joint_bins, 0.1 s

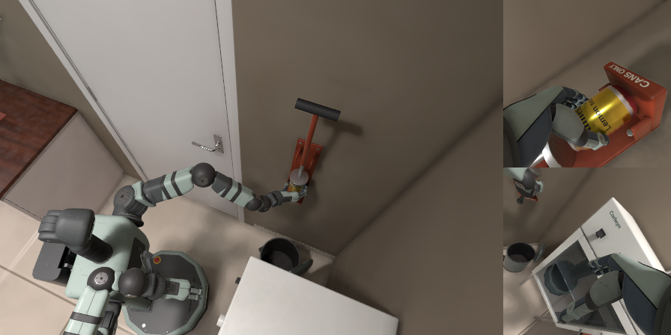R joints 167 29 81 123 79 -35 5, 336 -91 1250, 0 0 -100, 100 0 0, 81, tips 13 -10 103, 18 89 104, 3 90 105, -11 90 102. L joints 112 20 27 70 37 38 -81, 714 390 1019, 32 89 -34, -94 34 -1, 62, tips 11 -2 104, 17 -76 105, 3 -77 105, -11 -76 102. Torso joints 749. Camera 549 -208 2261, -3 48 -88, 100 6 0

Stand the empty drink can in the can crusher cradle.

128 128 128 128 128 128 128 255 128 128 128 128 128 128 128 128 128 128 128 128 129 128 128 128 128 128 128 149 128 128 128 128 128 128 128 128 128 128 128 128 128
